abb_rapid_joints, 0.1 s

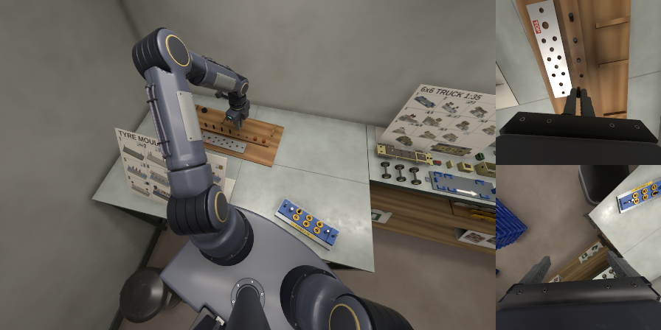R joints -16 -3 -39 97 -21 77 -4, 331 -430 1158, 1 0 -100, 29 96 0, 110. L joints 35 42 15 90 -40 48 -87, 478 399 889, 0 0 -100, 100 1 0, 8. Torso joints 581. Base. Head 35 61. Camera 26 37 1576, 39 27 -88, 57 -82 0
T_ROB_R: MoveAbsJ [-15.8,-3.1,-39.4,97.0,-20.7,77.4,-3.6], vmax, fine, tool0;
T_ROB_R: g_MoveTo 110.0;
T_ROB_L: MoveAbsJ [34.9,42.2,15.1,89.7,-39.9,47.6,-86.6], vmax, fine, tool0;
T_ROB_L: g_MoveTo 7.6;
Set_torso [581.1];
Set_base [0.0,0.0,0.0];
Set_head [34.6,61.5];

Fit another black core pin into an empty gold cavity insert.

T_ROB_R: MoveAbsJ [-15.7,-3.0,-39.4,96.9,-20.6,77.4,-3.6], vmax, fine, tool0;
T_ROB_L: MoveAbsJ [31.1,37.1,15.4,96.5,-39.5,47.8,-81.3], vmax, fine, tool0;
T_ROB_L: g_MoveTo 0.0;
Set_base [0.0,-0.1,0.0];
Set_head [34.4,61.4];
